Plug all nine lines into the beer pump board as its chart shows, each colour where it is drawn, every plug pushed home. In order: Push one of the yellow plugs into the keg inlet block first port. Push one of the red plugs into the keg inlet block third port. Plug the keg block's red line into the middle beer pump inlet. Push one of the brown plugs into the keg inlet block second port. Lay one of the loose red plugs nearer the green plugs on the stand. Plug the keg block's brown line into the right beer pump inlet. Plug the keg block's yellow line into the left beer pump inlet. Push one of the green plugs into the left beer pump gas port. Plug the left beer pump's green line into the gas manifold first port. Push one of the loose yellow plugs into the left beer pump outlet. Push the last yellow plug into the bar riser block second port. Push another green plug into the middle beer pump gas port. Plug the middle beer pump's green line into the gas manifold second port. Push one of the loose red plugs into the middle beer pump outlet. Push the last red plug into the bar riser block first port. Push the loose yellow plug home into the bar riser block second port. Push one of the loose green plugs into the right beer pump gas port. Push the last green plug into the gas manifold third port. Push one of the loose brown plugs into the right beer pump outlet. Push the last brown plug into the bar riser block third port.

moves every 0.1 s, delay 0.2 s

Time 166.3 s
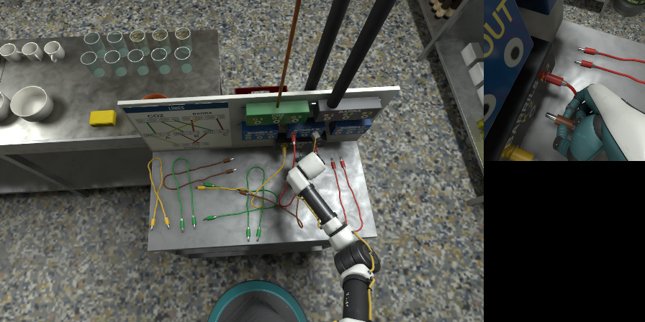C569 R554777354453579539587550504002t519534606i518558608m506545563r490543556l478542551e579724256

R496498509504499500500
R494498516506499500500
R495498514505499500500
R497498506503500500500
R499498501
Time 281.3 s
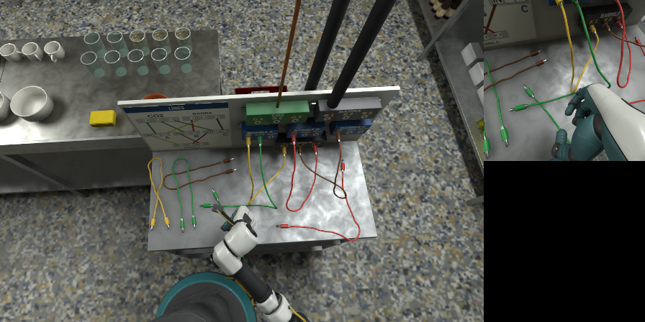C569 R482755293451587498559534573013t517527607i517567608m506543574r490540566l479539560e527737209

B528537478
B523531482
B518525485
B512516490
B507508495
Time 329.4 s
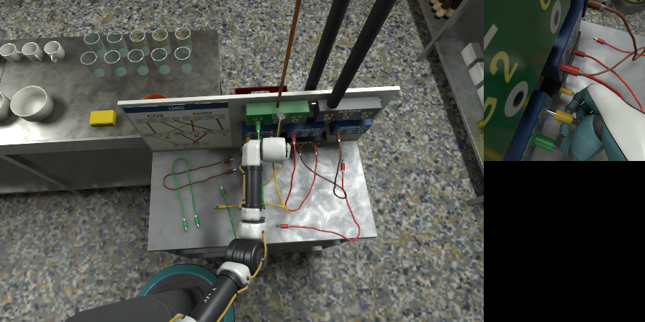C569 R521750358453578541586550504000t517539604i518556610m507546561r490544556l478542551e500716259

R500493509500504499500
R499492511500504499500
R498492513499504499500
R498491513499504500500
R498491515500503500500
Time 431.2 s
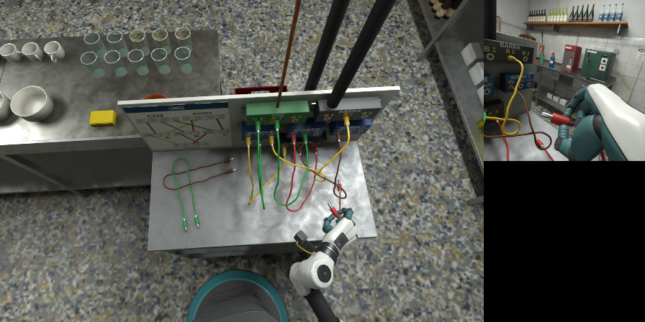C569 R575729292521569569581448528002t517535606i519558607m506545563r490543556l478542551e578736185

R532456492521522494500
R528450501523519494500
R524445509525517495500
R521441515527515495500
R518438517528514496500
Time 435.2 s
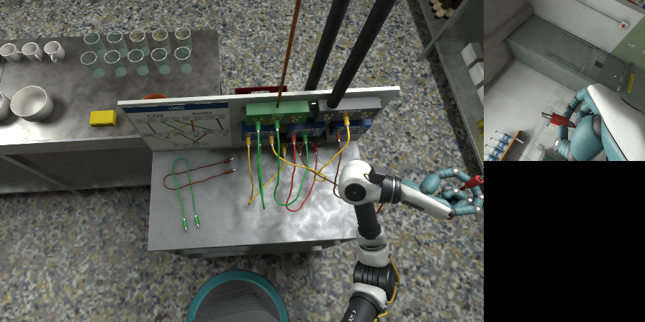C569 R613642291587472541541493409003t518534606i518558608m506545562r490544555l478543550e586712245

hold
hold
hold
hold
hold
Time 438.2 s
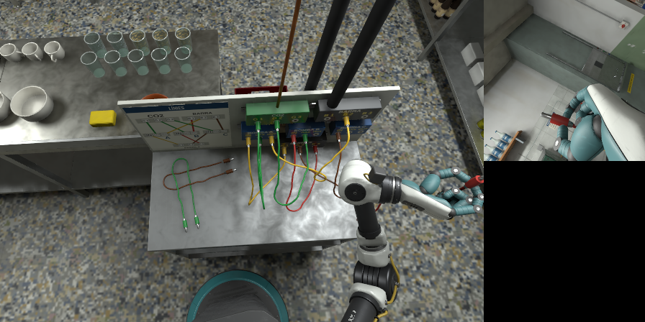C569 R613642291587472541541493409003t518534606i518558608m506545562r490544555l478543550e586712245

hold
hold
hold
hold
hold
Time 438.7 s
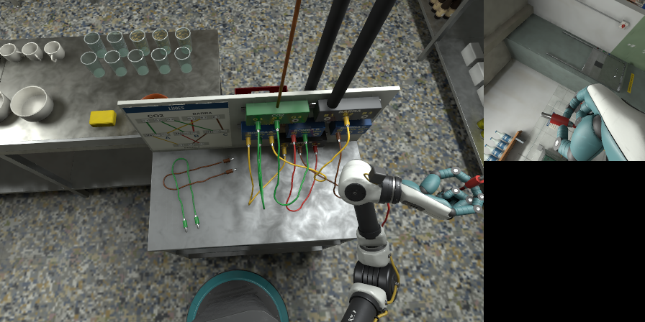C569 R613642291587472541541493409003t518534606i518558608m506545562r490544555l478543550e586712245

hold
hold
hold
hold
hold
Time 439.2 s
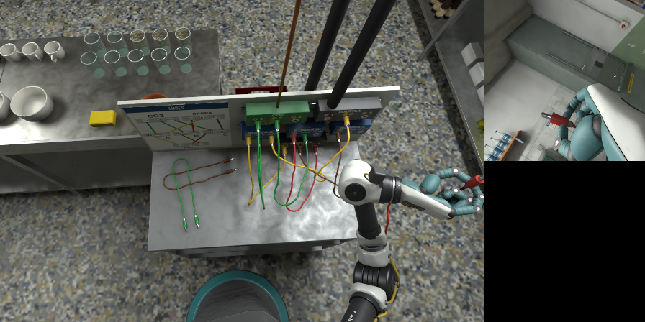C569 R613642291587472541541493409003t518534606i518558608m506545562r490544555l478543550e586712245

hold
hold
Rt501510495i502489493r500500501l500499501
hold
hold
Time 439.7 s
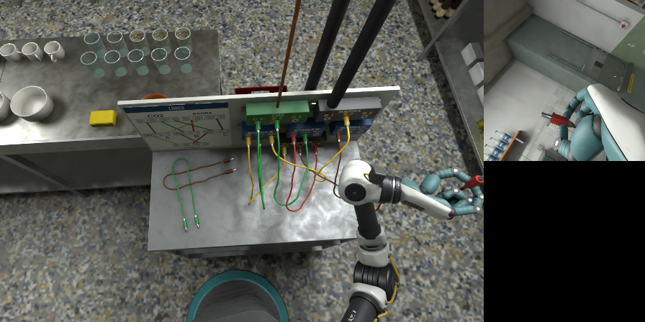C569 R613642291587472541541493409003t518534606i518558608m506545562r490544555l478542550e586712245

hold
hold
hold
hold
R495499502499497501500
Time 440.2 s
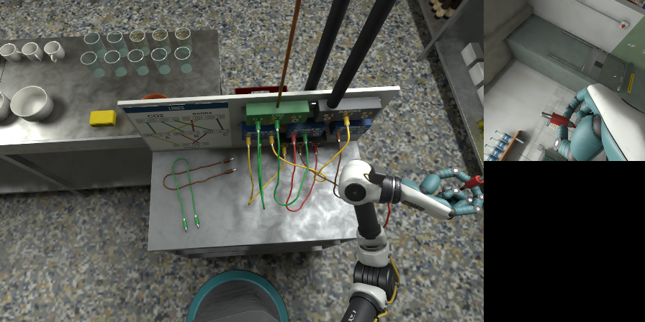C569 R613642291587472541541493409003t518534606i518558607m506545562r490544556l478542551e586712245

R492499504499494503500
R489502506498492505500
R487504506497492505500
R488507506496493504500
R489507505496494504500
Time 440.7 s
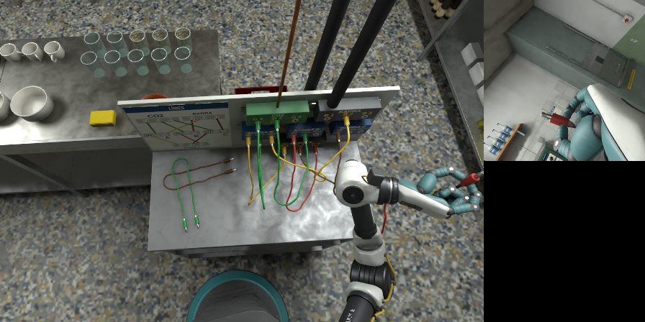C569 R610643293585477548548493412003t518534606i518558607m506545562r490544556l478542551e582714247

R489507505495494504500
R488507505495493504500
R485508506495492505500
R482509507495491506500
R481510507494491506500
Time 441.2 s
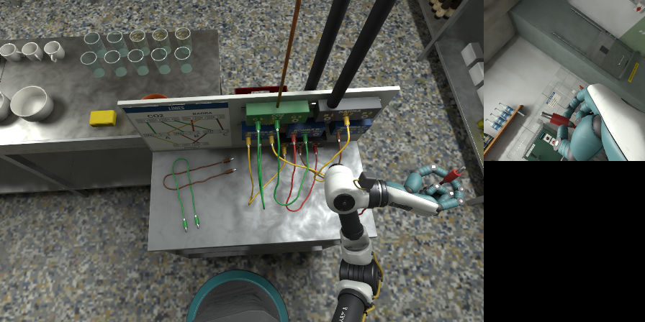C569 R605647297580487559558490419003t518534606i518558607m506545562r490544556l478542551e575719248

R483511506493492505500
R486512505493493504500
R488512504494494503500
R490510503495496502500
R491507502496497502500
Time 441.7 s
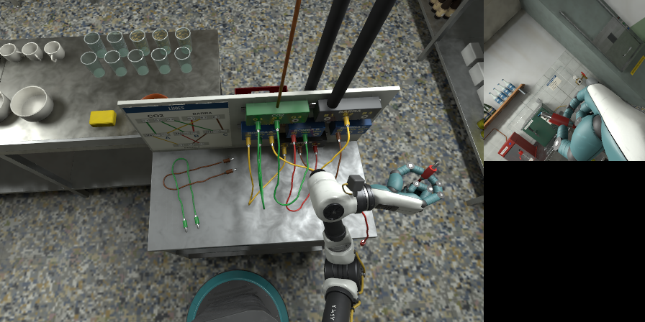C569 R597654301572500570569487429003t518534606i518558607m506545562r490544556l478542551e566724249

R492506501497497502500
R493505501497498502500
R494506501497498502500
R494505501497498501500
R496503500
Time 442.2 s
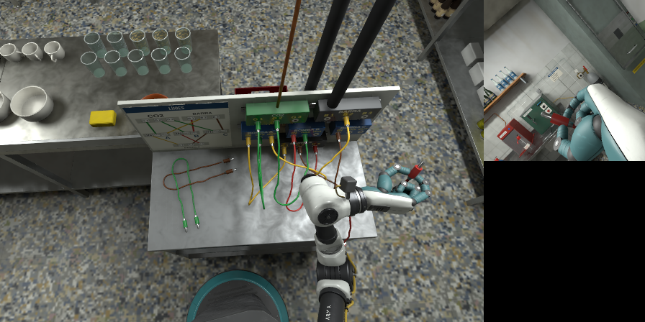C569 R594659302568507573573485433003t518534606i518558607m506545562r490544556l478542551e562727248

hold
hold
hold
hold
hold
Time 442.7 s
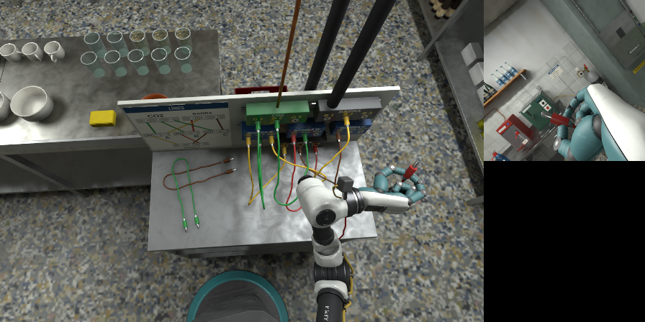C569 R593660302567509574574484435003t518534606i518558607m506545562r490544556l478542551e562728248

hold
R492510503495497503500
R484523507489493506500
R476535512484489508500
R472539514482486509500
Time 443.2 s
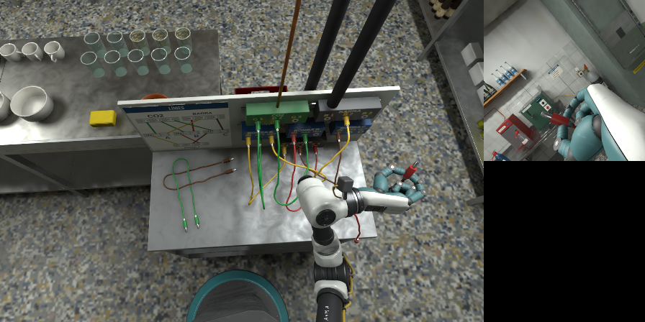C569 R591663303565514575576484437003t518534606i518558607m506545562r490544556l478542551e558729247

R469541518481482510500
R467540520482479511500
R464536521484477512500t500511494i502488493l501500500
R461532520486476512500t501514493i503486492
R457526520489475512500t501516491i503484490
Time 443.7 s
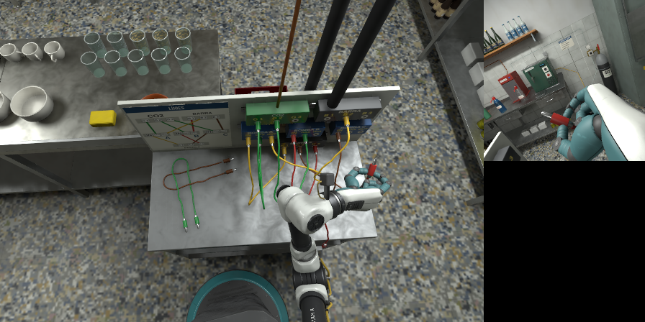C569 R576684312538545581592482466003t518534606i518558607m506545562r490544556l478542551e543736243

R454521519491474511500t502518490i504483489
R450513517494473511500t502520488i504481487
R448508514496472511500t503522487i504479485
R446500511499472511500
R445492507502472511500t504522487
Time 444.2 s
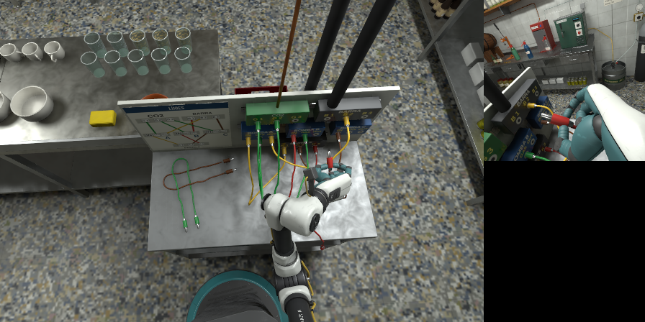C569 R550696322488562578599501515003t516534606i519558607m506545562r490544556l478542551e529737243

R445480501506473512500
R447470494509474512500
R455458485512478513500
R466448477515484513500
R483441470517492516500
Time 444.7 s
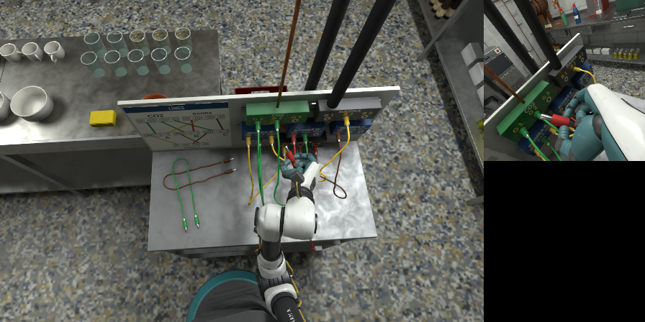C569 R525689323448550569584513553002t516534606i519558607m506545562r490544556l478542551e517734245

R498445472514499516500
R510471498504505512500
R515502528492507506500
R515530548483506500500
R514542551481504497500t504518489i503483489
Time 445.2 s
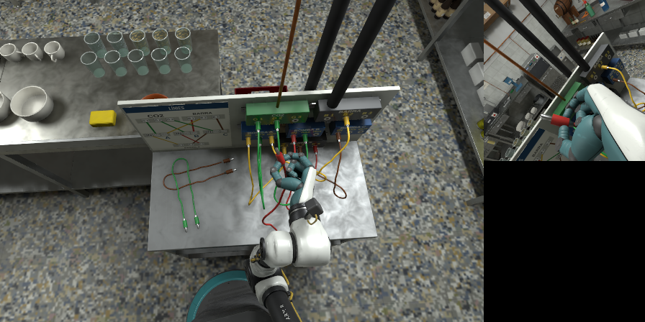C569 R521667316436525573577521561002t516534606i519558607m506545562r490544556l478542551e518728252

R514550546481503496500t504518490
R516553540481503496500t505520488i504481488
R519555534481503496500t505522486i504480485
R523557530482504497500t504522486i504480486
R528558526482504498500
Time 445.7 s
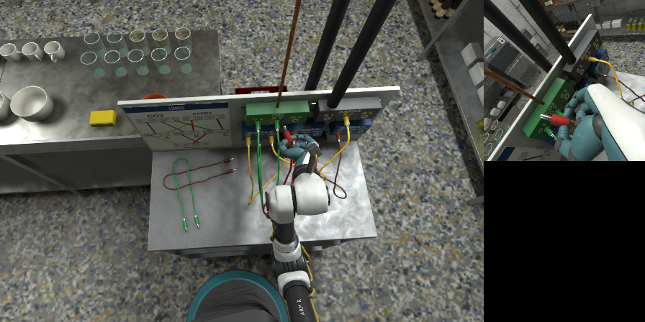C569 R530693340442551564582535545003t517534606i518558607m506545562r490544556l478542551e535728254

R531558522483505499500
R534558518483506499500
R535557513484506499500
R536554509485506500500
R536550506486507501500
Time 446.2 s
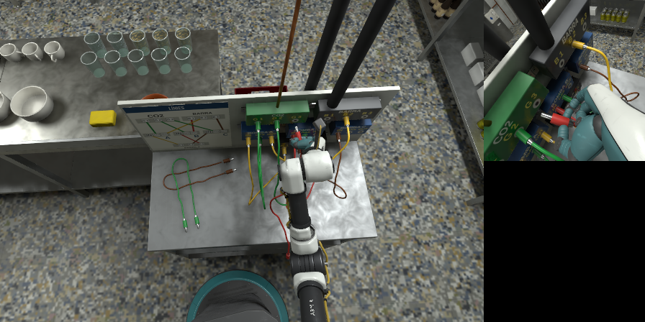C569 R544720350448568552585544529002t517534606i519558607m506545562r490544556l478542551e547727254

R534545504487507501500
R530538503489506501500
R523531504492505500500
R518524505494504500500
R509514504
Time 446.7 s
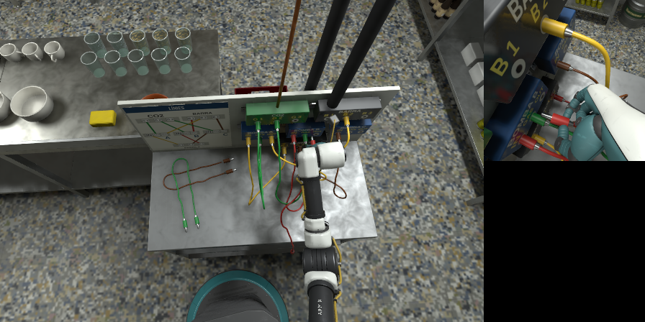C569 R561744353451577541586550510002t517534606i519558607m506545562r490544556l478542551e554723256

Rt503521487i504480487
Rt502517491i503484491m500500499r499500499
Rt501513494i502487494m500500498l500501499
Rt502511495i502489495m500500499
hold
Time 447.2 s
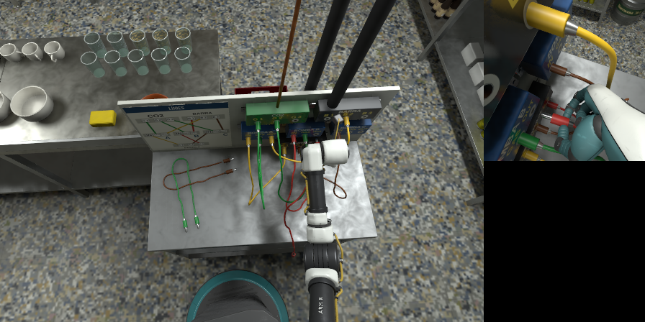C569 R565749355452579539587550506003t517534606i519558608m506545562r490543555l478542551e553722257

Rt503514493i498487492m500500501l500499501
Rt503512494i499488493
Rt502512494r500500501
Rl501500500
hold
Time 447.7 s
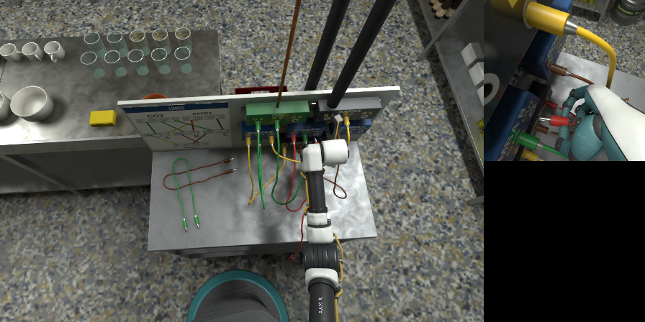C569 R565749355452579539587550506003t516534606i522558608m506546562r489543555l477542551e553722257

hold
hold
hold
hold
hold
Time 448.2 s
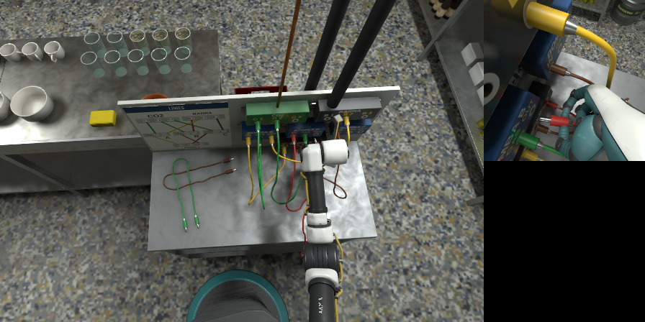C569 R565749355452579539587550506003t516534606i522558608m506546562r489543556l478542551e553722257

hold
hold
hold
hold
hold
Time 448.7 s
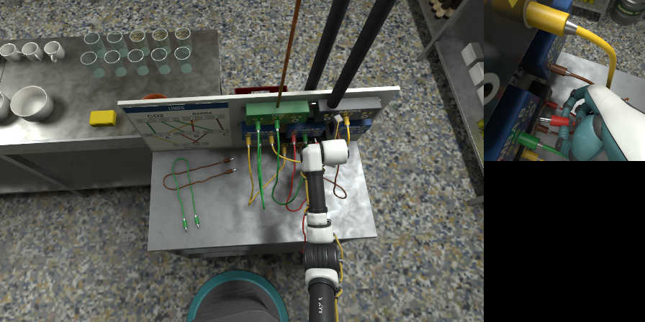C569 R565749355452579539587550506003t516534606i522558608m506546562r489543556l478542551e553722257

hold
hold
hold
hold
hold
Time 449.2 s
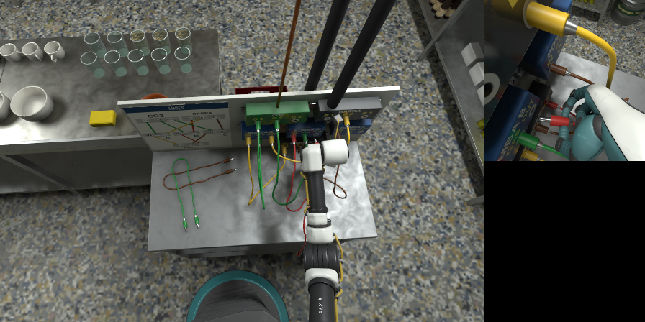C569 R565749355452579539587550506003t516534606i522558608m506546562r489543556l478542551e553722257

hold
hold
hold
hold
hold
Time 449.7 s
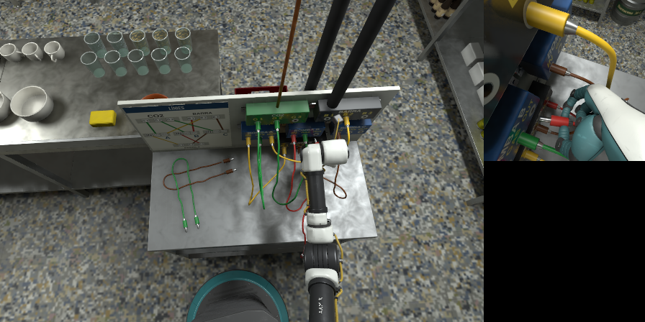C569 R565749355452579539587550506003t516534606i522558608m506546562r489543556l478542551e553722257

hold
hold
hold
hold
hold
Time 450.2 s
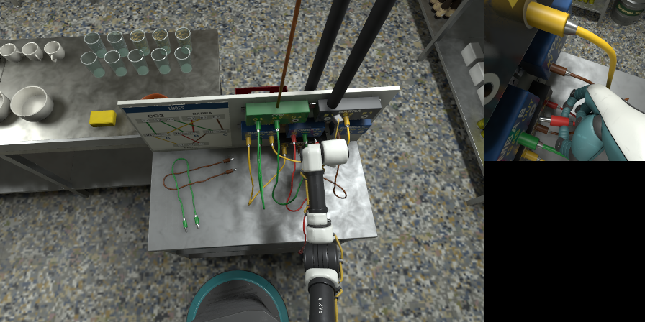C569 R565749355452579539587550506003t516534606i522558608m506546562r489543556l478542551e553722257

hold
hold
hold
hold
hold
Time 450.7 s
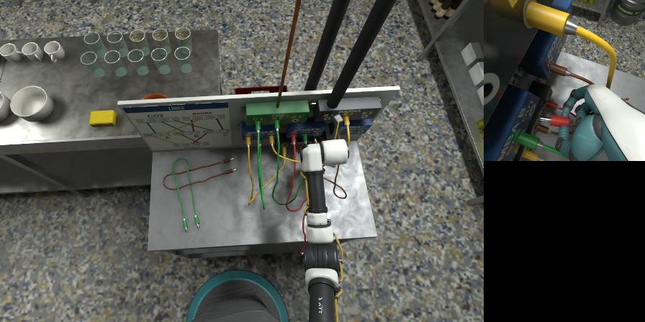C569 R565749355452579539587550506003t516534606i522558608m506546562r489543556l478542551e553722257

hold
hold
hold
hold
R499498501499505500500
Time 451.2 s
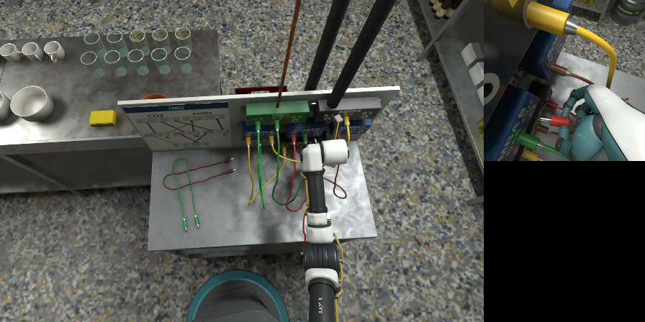C569 R565749355452579539587550506003t516534606i522558608m506546562r489543556l478542551e553722257

R498498503498509500500t503513494i499487493
R497497504497512500500t504515492i500485491
R497498503497512500500t503514492i499486491
R497497503497512500500t503512494i500488493
R498497503497511500500
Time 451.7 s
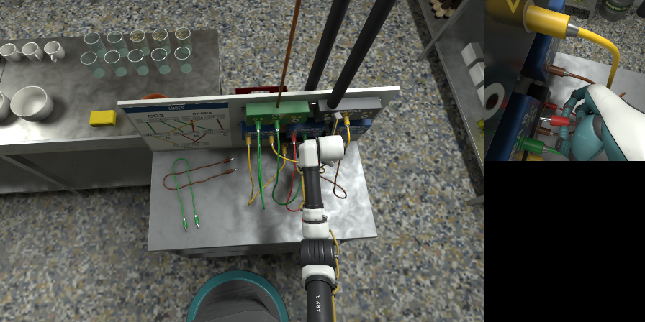C569 R564749357459581542586549490003t516534606i520558608m506546562r489543556l478542551e549719261

R498497502498507500500
hold
hold
hold
hold
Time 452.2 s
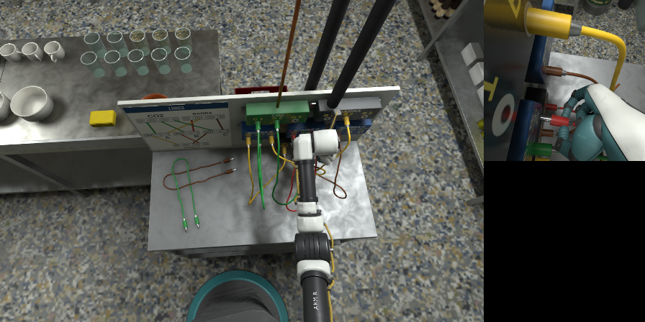C569 R564749358462582543585549481003t516534606i521558608m506546562r489543556l478542551e546716263

hold
R501498499
hold
hold
R499497498
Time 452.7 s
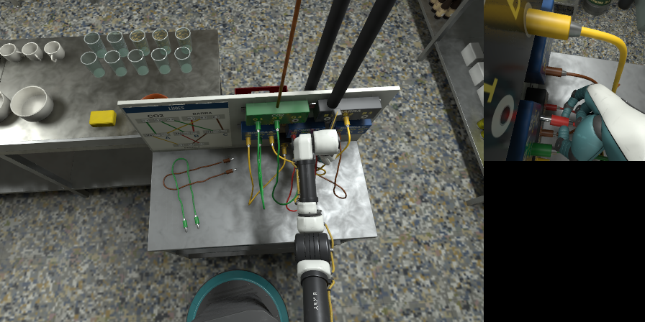C569 R564749358462582543585549482003t516534606i521558608m506546562r489543556l478542551e546716263

hold
hold
hold
hold
hold
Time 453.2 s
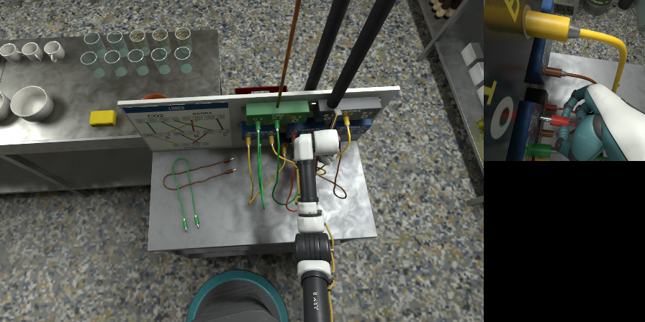C569 R564749358462582543585549482003t516534606i521558608m506546562r489543556l478542551e546716263

R499497499
R498496499
hold
R498497499
R499497500
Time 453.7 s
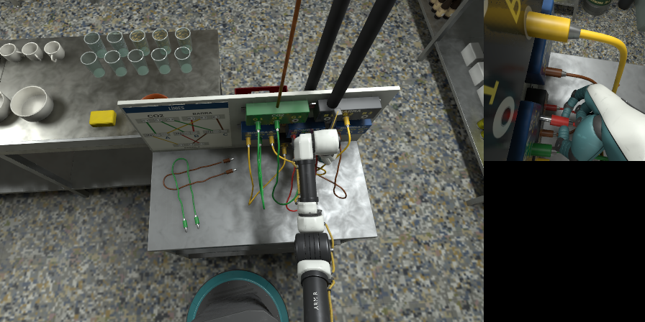C569 R564749358462582543585549482003t516534606i521558608m506546562r489543556l478542551e546716264

R499498502
R499498503
R499498504
hold
hold
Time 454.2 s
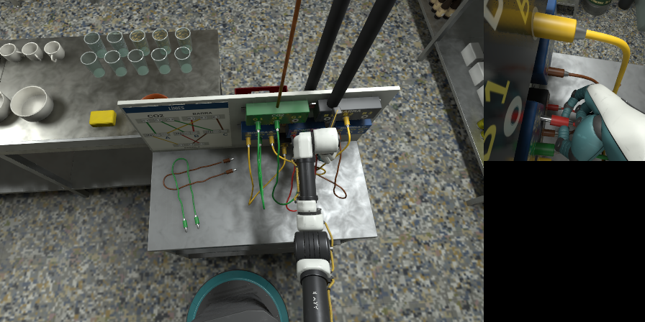C569 R564749359462582543585549482003t516534606i521558608m506546562r489543556l478542551e545715265

Rt503513494i500487493
Rt503515492i500485491
Rt503512494i500488493
hold
hold
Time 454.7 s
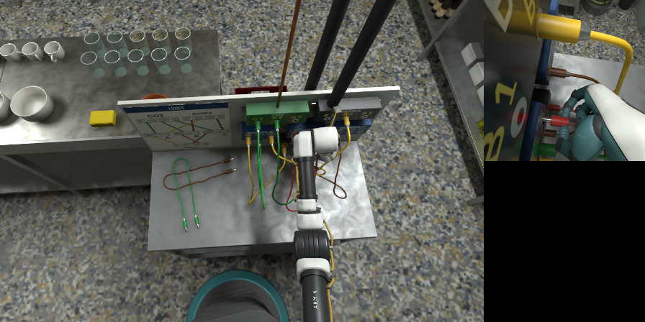C569 R564749360462582543585549482003t516534606i521558608m506546562r489543556l478542551e545714265

hold
R501497500503497500500
R503496501506493501500
R503496502507490501500t504513494i502487493
R501497504507491500500t504515492i502485491
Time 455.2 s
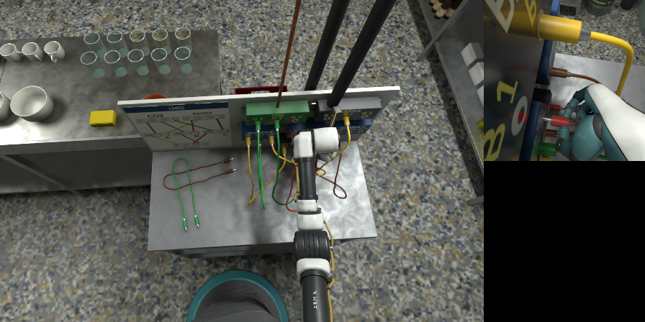C569 R564748360460580545586550487003t515534606i519558608m506546562r489543556l478542551e547716264

R498497506t504518490i503483489
R497496509501499500500t505520489i503481488
R496494512499502500500t505522487i503479486
R495494514499503500500t506523485i505478484
R495495513499503500500
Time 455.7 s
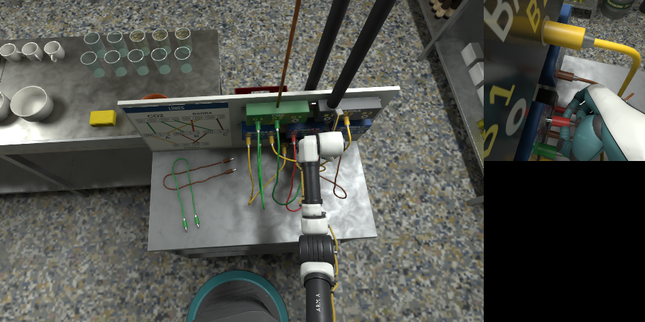C569 R565748362457578545586551494002t514534606i518558608m506546562r489543556l478542551e547715264

R495494515500502500500i505478485
R496495514
hold
R497496507502498500500
R498496501503497500500
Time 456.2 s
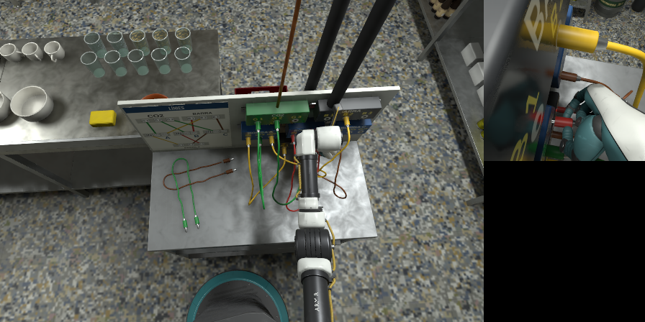C569 R564748364459579545586550490001t510536605i518558608m506546562r489543556l478542551e545711267

R498497499
R498497499501497500500
hold
hold
hold
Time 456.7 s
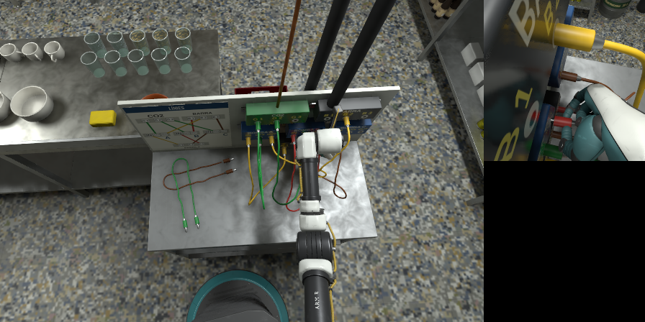C569 R564748363457578545586550494001t512535605i518558608m506546562r489543556l478542551e547715264

hold
hold
R498497501501500500500
hold
R498497500
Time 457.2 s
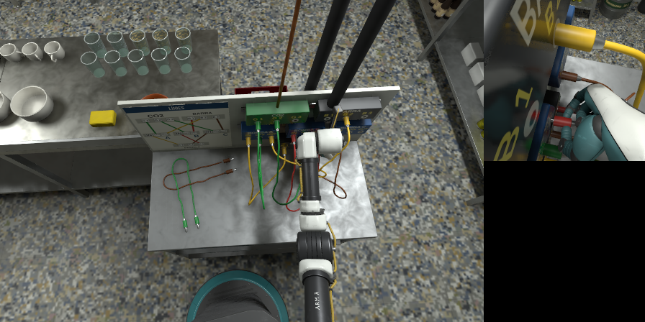C569 R564748363457578545586550494002t512535605i518558608m506546562r489543556l478542551e547715264

R498497499503499500500
R498497498505499500500
R498496500504500500500
R497495504501501500500
R496494508499503500500
